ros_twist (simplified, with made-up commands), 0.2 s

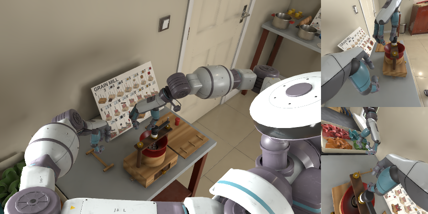R 636 -56 1037, 2 1 -100, 74 67 3, 32, tips 31 38 152, 34 90 155, 9 90 155. L 678 133 1004, -27 -14 -95, -47 88 0, 14, tips 24 -34 133, 26 -83 135, 9 -54 93. Base. Camera -21 675 1992, 47 -60 -65, -72 -69 11

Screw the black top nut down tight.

right_twist: {linear: {x: -0.039, y: -0.070, z: 0.000}, angular: {x: 0.00, y: 0.00, z: 0.00}}
right_gripper: {position: 0.039}
right_thumb: {thumb_x: -0.035, thumb_y: -0.009, thumb_z: -0.004}
right_index: {index_x: 0.000, index_y: 0.000, index_z: 0.000}
right_middle: {middle_x: 0.000, middle_y: 0.000, middle_z: 0.000}
left_twist: {linear: {x: 0.000, y: 0.000, z: 0.000}, angular: {x: 0.00, y: 0.00, z: 0.00}}
left_gripper: {position: 0.014}
left_thumb: {thumb_x: 0.000, thumb_y: 0.000, thumb_z: 0.000}
left_index: {index_x: 0.000, index_y: 0.000, index_z: 0.000}
left_middle: {middle_x: 0.000, middle_y: 0.000, middle_z: 0.000}
cmd_vel: {linear: {x: 0.003, y: -0.001}, angular: {z: 0.00}}
